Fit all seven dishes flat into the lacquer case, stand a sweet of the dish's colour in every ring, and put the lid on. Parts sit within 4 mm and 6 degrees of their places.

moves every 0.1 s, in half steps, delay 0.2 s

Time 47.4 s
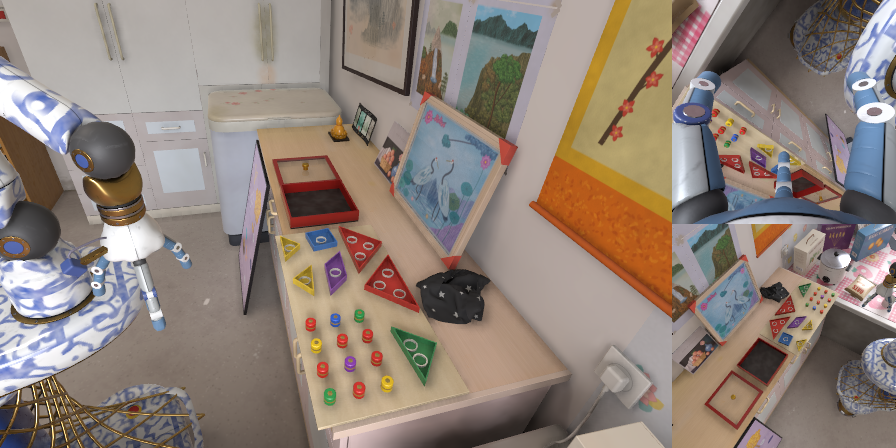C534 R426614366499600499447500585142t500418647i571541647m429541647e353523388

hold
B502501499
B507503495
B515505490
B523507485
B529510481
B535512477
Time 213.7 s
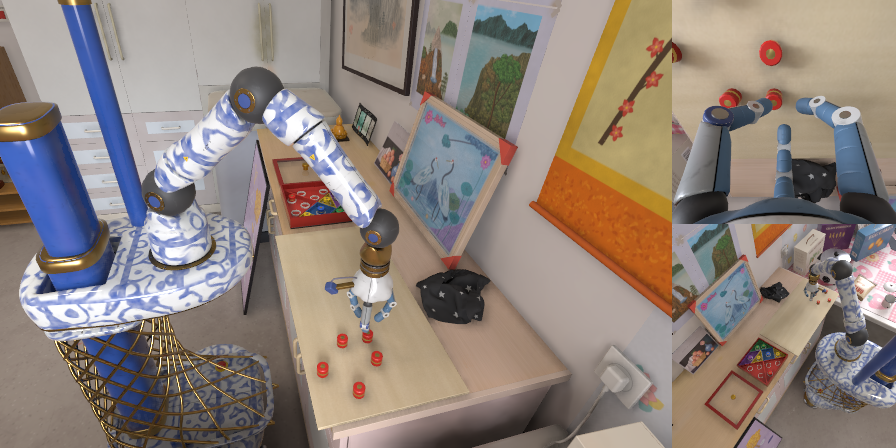C534 R525663396499600500525500597032t500476646i521512646m479512646e468548421

hold
R500500502
hold
hold
hold
hold
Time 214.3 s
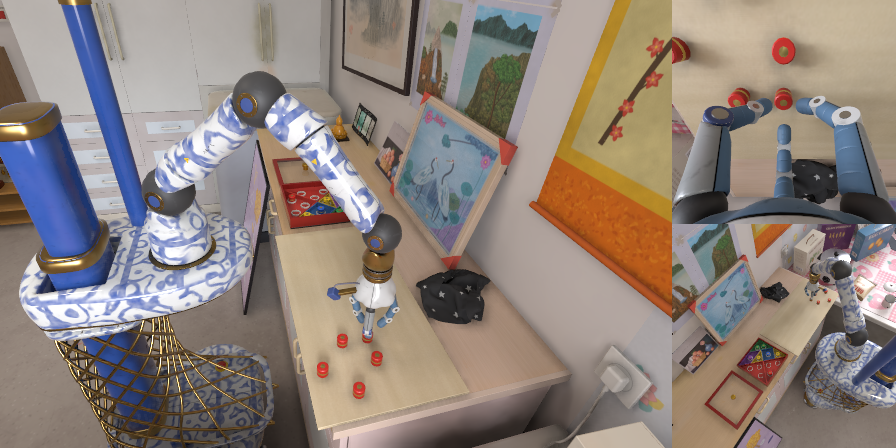C534 R526663394500600500525500597032t500476646i521512646m479512646e468549421

R498500498
R494502499
R491510497
R493518497
R498524498
R498526500
R500518500
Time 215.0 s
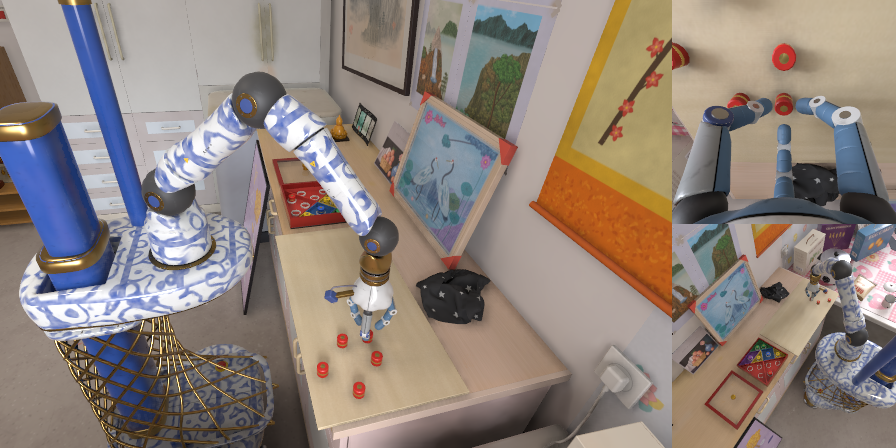C534 R524666394500600500525500597032t500476646i521512646m479512646e469550420

R500510500
hold
hold
hold
Rt500504500i496498500m504497500
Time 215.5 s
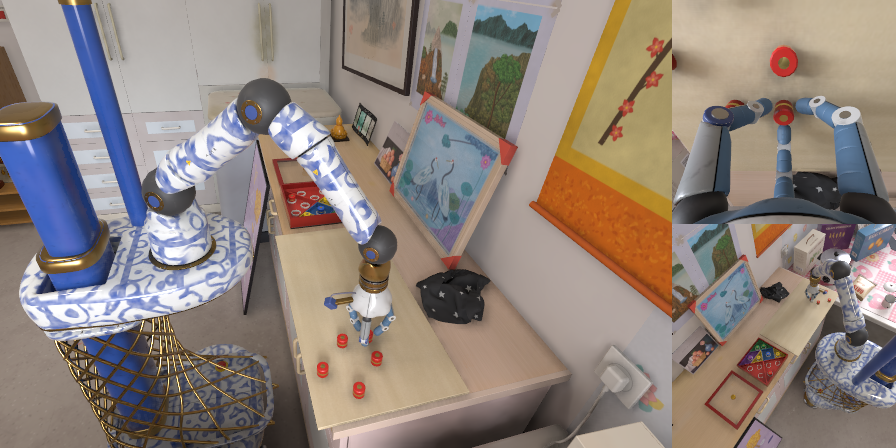C534 R524670394500600500525500597032t500476646i521512646m479512646e470552420

hold
Rt500504500i496498500
Rt500504500i496497500m504498500
Rt500504500i496497500m504498500
Rt500499500i498499500m499500500
Rt500503498i495497497m505497497
Rt500508496i490494494m510494494
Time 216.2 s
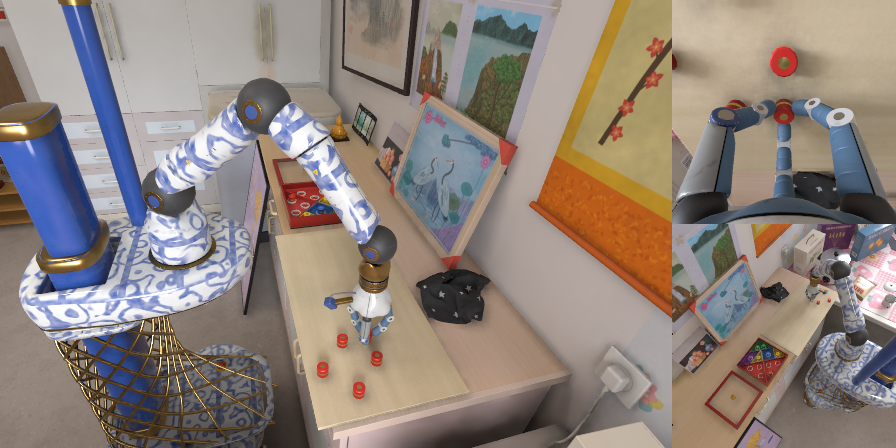C534 R524670394500600500525500597022t500481647i516510647m484510647e470551420

Rt500510496i489494494m512493494
Rt500507497i492496496m509495496
R500494500
R500484500t500507497i492495496
R498464500
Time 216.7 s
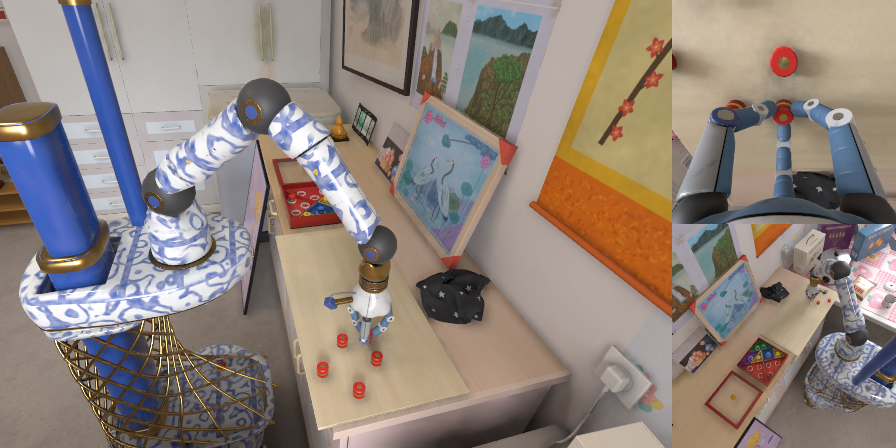C534 R524670394500600500525500597020t500482646i515509646m484509646e470551420

R498444500502500500500m510494495
R496442511
R488460528t500508497i491494496m511494495
R477480558t500509496i490494495m511493494
R466492589500500502500m512493494
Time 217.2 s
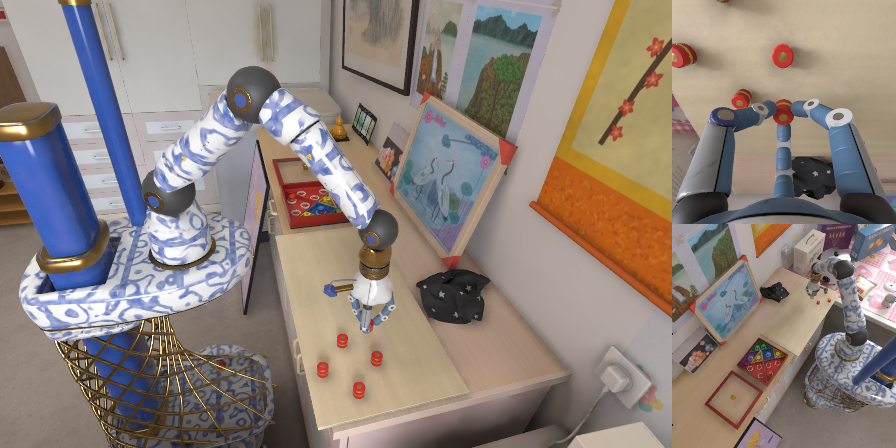C534 R524658396501600500525499597020t500482646i515509646m484509646e464545422

R455496611t500510496i489493494
R451498623i488493494m513492494
R448500628500500502500
R446500630501500504500
R448498630
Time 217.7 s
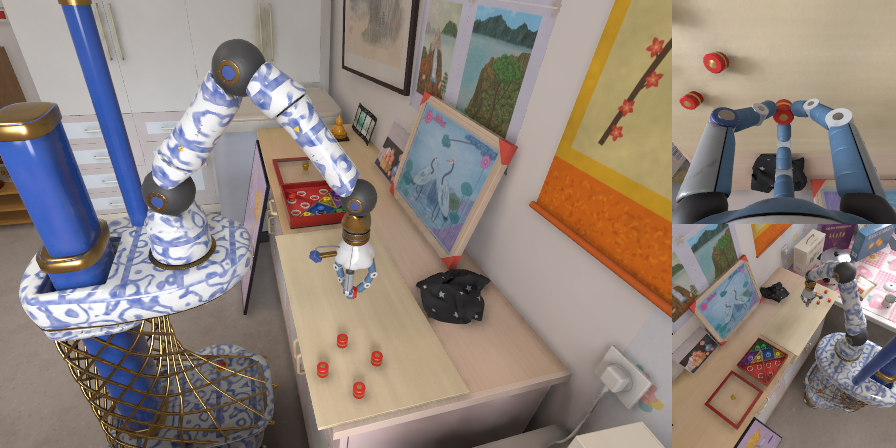C534 R513657423500600500525500597019t500482646i515509646m485509646e455536436

R448498630
R446500632
R448500630500500502500
R448500630501500504500
R448498630e478500554
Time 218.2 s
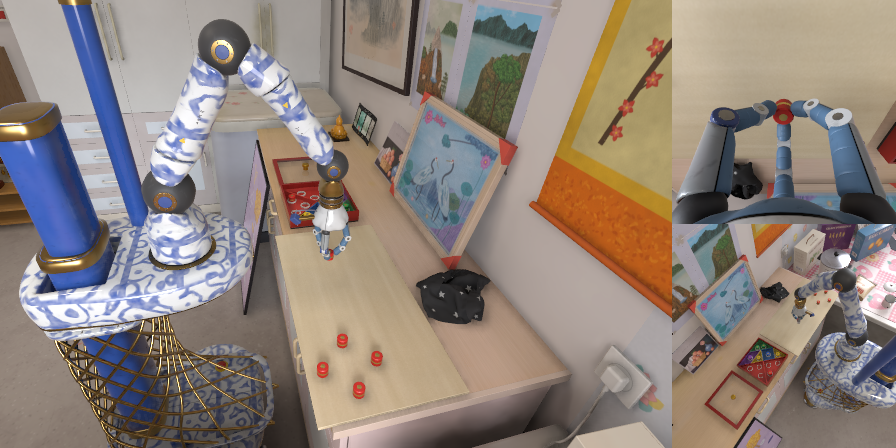C534 R499657458500600499525501597019t500482646i515509646m485509646e446532450

R446500632
R446500632502500502500
R448500632
R448502630
R449506626500500502500
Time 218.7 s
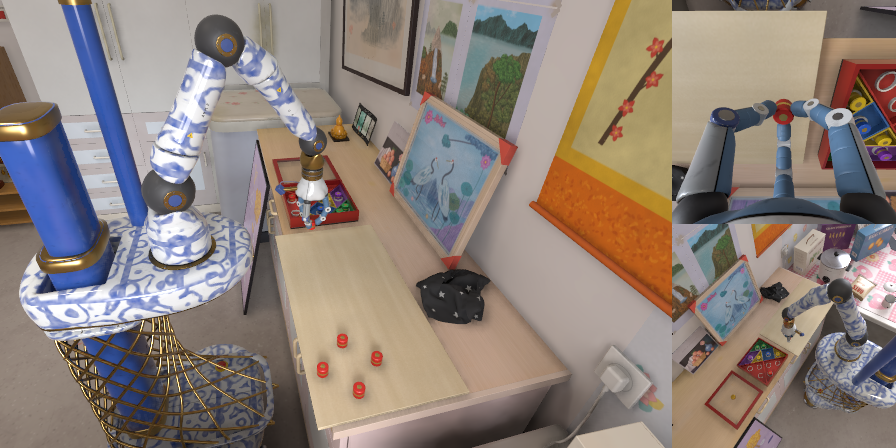C534 R485657493498600499525501597019t500482646i515509646m485509646e441533464

R457508612
R466508589502500502500
R477506558
R488504528
R498502511
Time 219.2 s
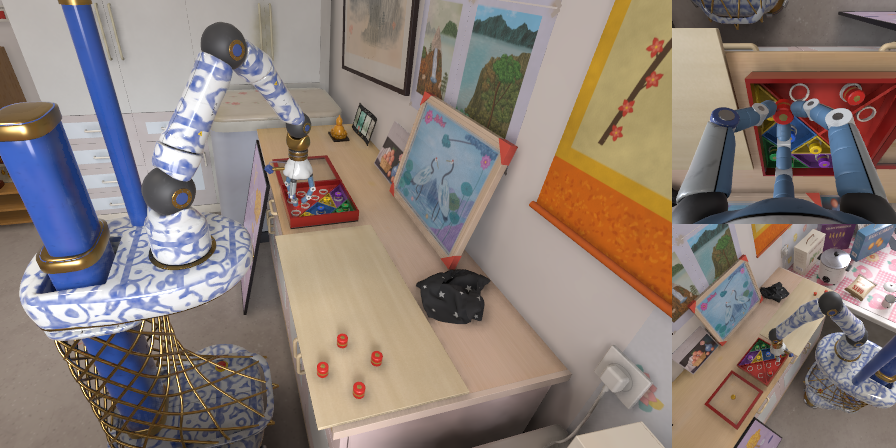C534 R473659522497600499525502597019t500482646i515509646m485509646e440539477

hold
Rt500510495i489493494m512491493
hold
hold
hold
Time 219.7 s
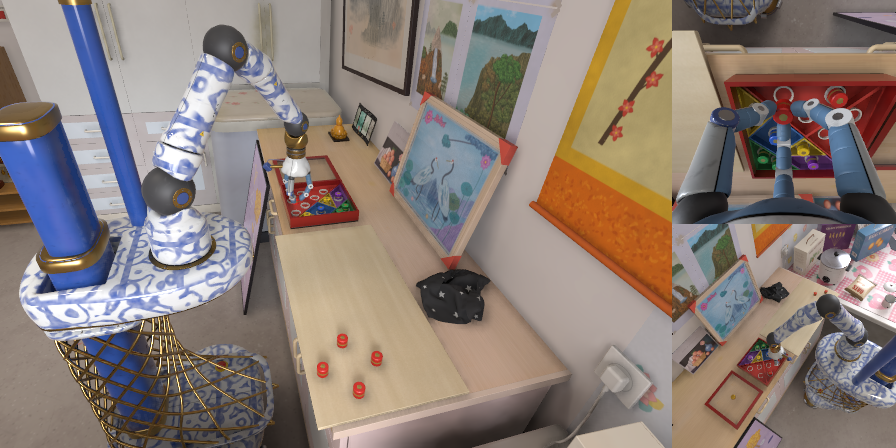C534 R473659525497600499525501597019t500482646i515509646m484509646e440539478

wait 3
R500502500
R500506500
R500514500
R500522500
R502526500
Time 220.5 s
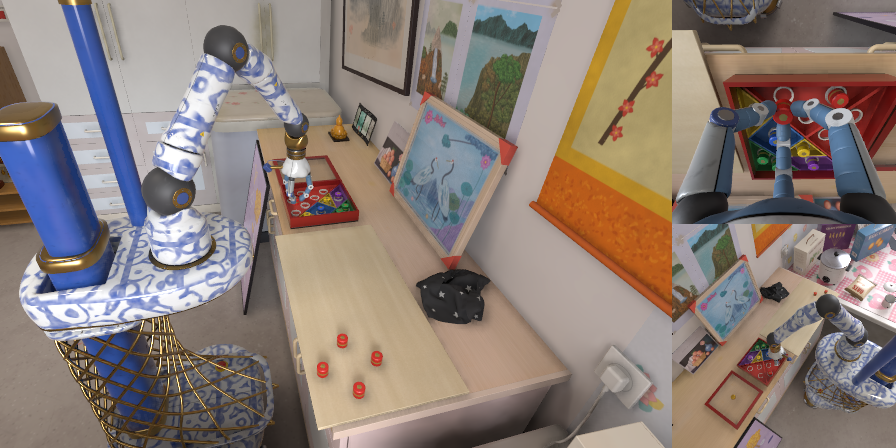C534 R473661525497600499525501597019t500482646i515509646m484508646e441540479

R502530500
R500528500
R500524500
R500516498
R500508498
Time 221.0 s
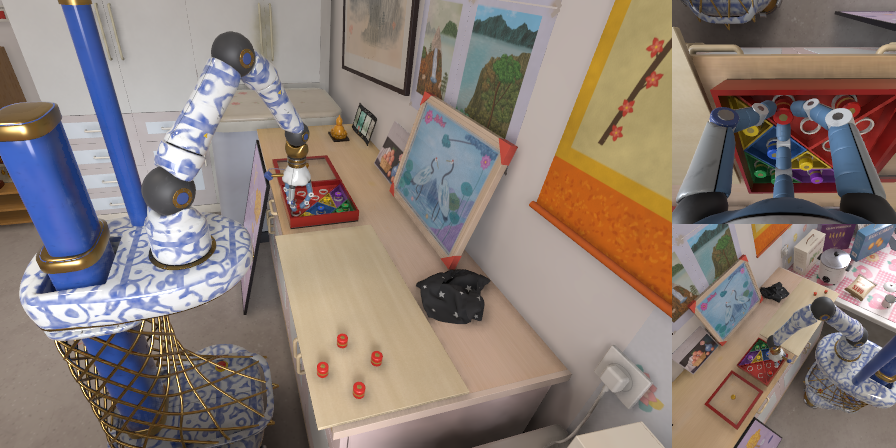C534 R473668525497600499525501597019t500482646i515509646m484508646e443543482

hold
R500500500
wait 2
Rt500508497i492494496m510494495
Rt500503499i497498499m503498499
Rt500499500i501500500m499500500
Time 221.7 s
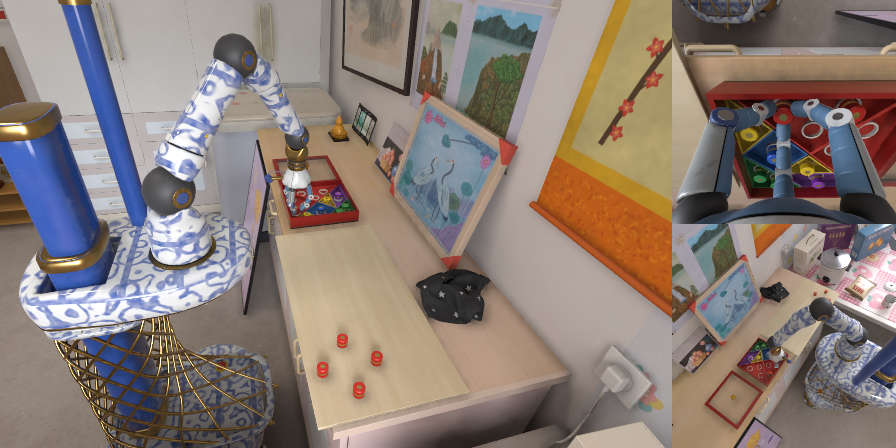C534 R473669525497600500525501597019t500482646i515509646m484508646e444544483

Rt500499500i501501500m499501500
Rt500498500i501501500m499501500
Rt500498500i502501500m498501500
Rt500497500i502501500m497501500
Rt500499500i502502500
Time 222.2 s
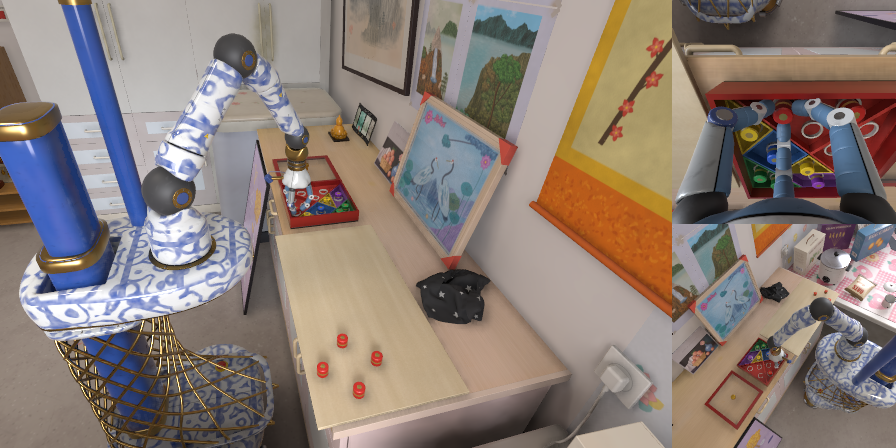C534 R473669525497600500525501597025t500479647i517510646m482510647e444544483

Rt500499500i502502500m498501500
Ri502501500m499501500
R500498500t500499500
R500488500
R500476500
R500462500
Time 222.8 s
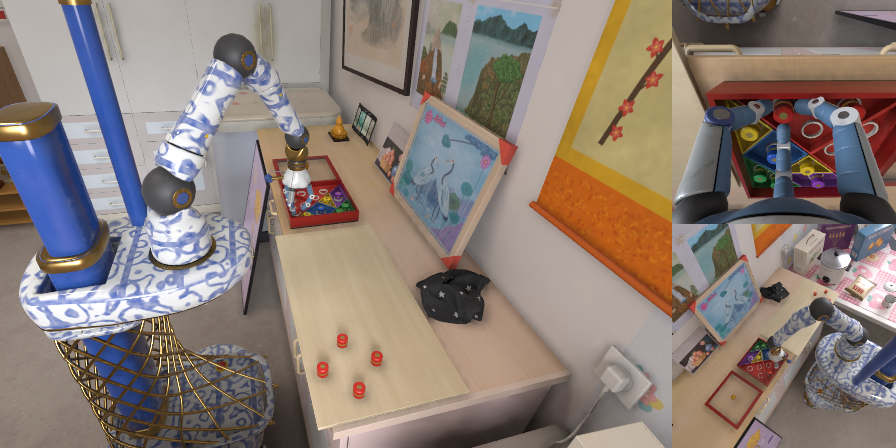C534 R473668525497600500525501597030t500477647i520512646m480511647e444543482

R501456496
R505470481
R510490460
R521498430
R528498398
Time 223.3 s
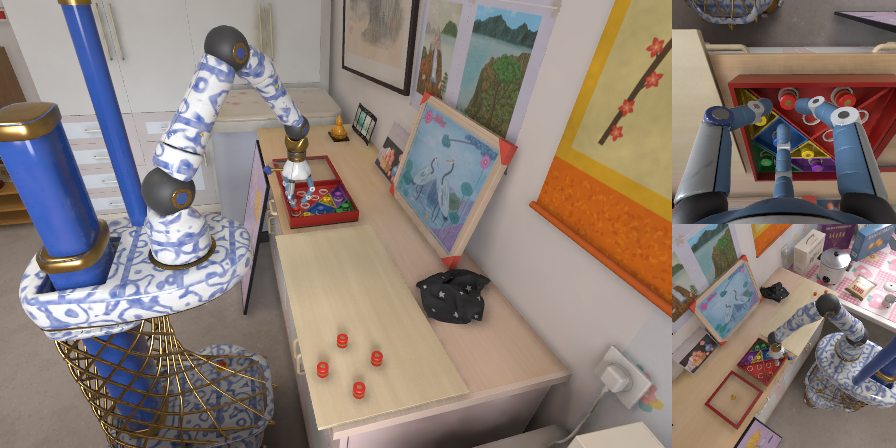C534 R474660520497600500525501597031t500476647i520512646m480511647e441539476

R535498377
R538500368
R539500364500500498500e503482445
R539500362
R537500364
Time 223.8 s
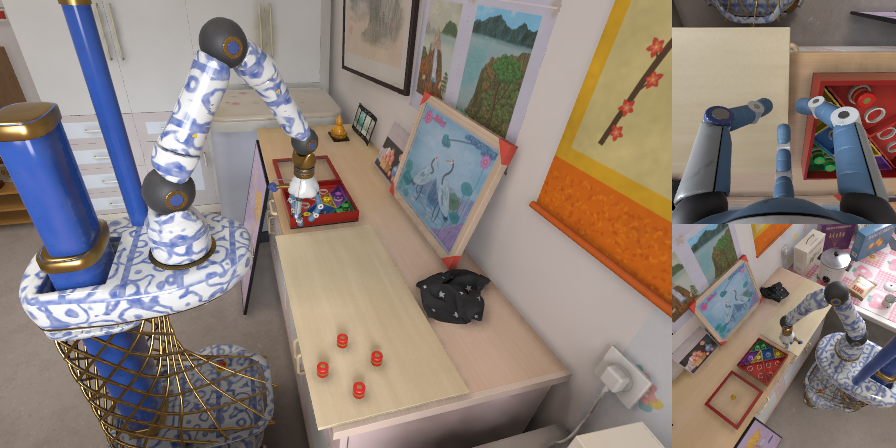C534 R483660488498600501525500597031t500476647i520512646m480511647e443533461

R539500364
R537500366498500498500
R539500366
R539500364
R541500362498502498500
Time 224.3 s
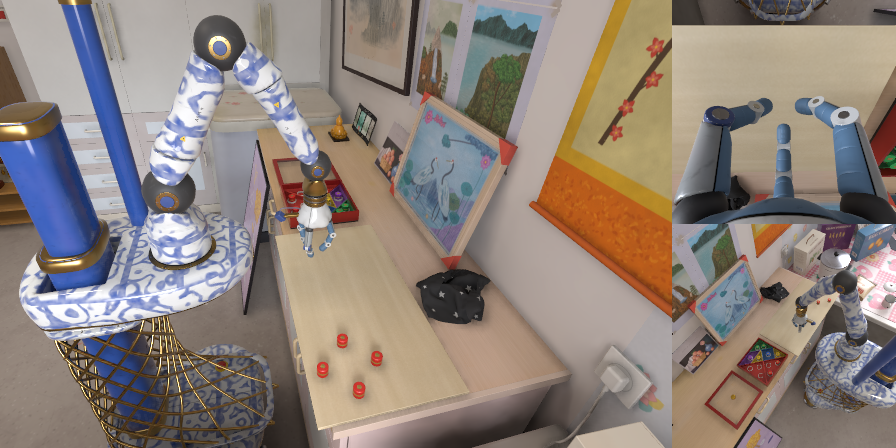C534 R493660452498600501525499597031t500476647i520512646m480511647e447532445

R539500364
R539500366498500498500
R541504362
R539508366
R535510379
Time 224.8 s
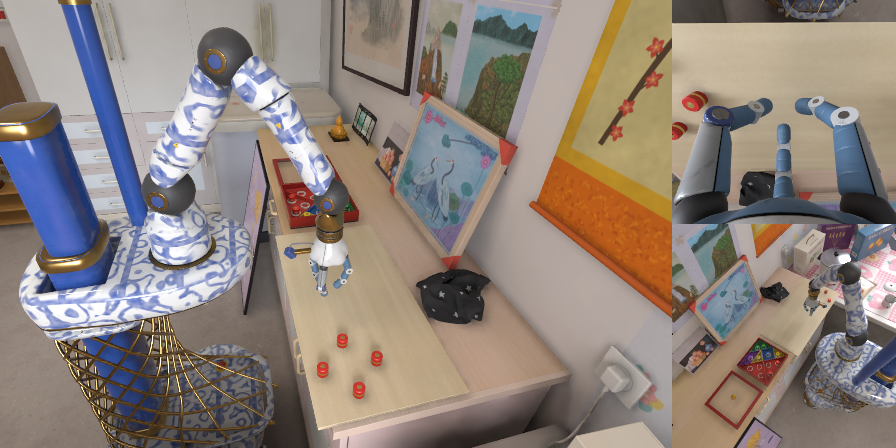C534 R503661415499600501525500597031t500476647i520512646m480511647e454536429

R532510394e527530455
R522510422e522524470
R513510455498500498500
R507506481
hold
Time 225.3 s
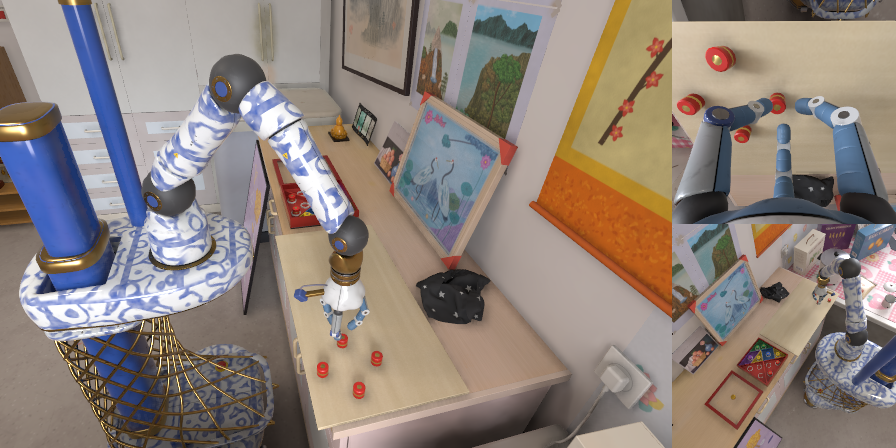C534 R510664390499600501525500597031t500476647i520512646m480511647e460543418

hold
hold
hold
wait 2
R500502502500500498500
R500504502
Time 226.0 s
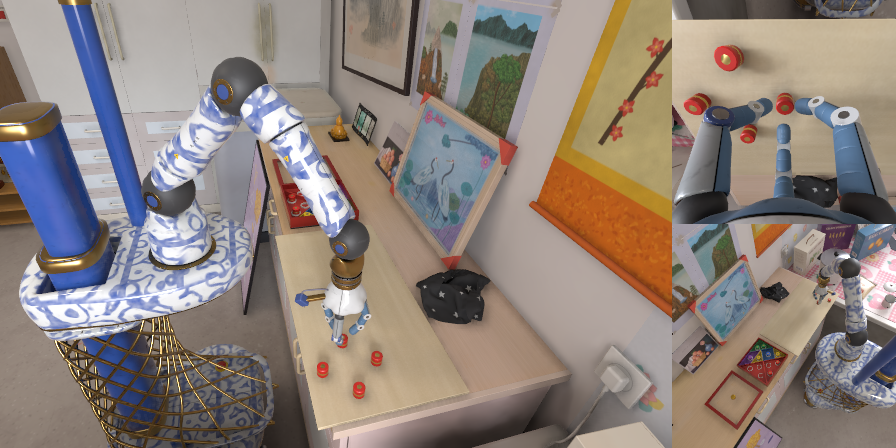C534 R510664390499600500525500597031t500476647i520512646m480511647e461543418

R500510502
R500518502
R500526502
R498526500
R500518500
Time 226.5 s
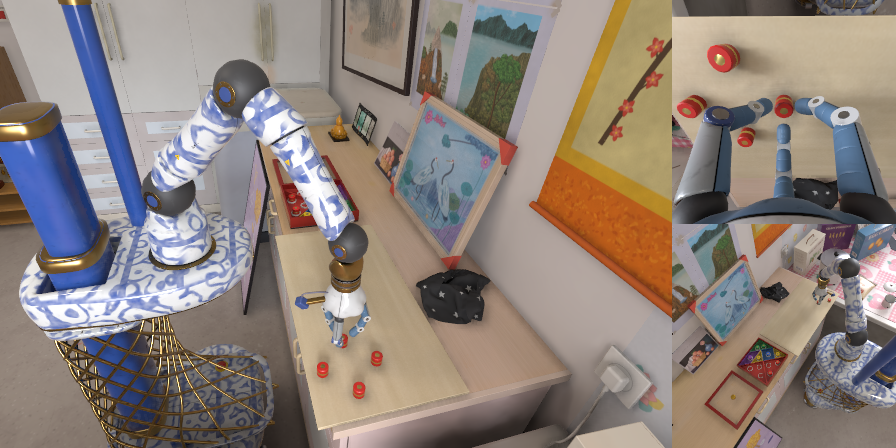C534 R510668390500600500525500597031t500476647i520512646m480511647e462545417

R500510500
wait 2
R500500500
hold
Rt500503500i498499500m503499500
Rt500505500i496498500m505498500
